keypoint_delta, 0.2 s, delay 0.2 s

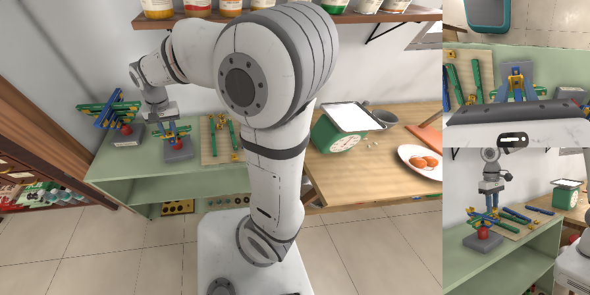R -203 414 406, -1 100 1, -97 -1 -24, 29. Base. Camera 610, 0 78 62, 100 0 0

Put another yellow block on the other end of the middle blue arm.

R502515489472499493529500507
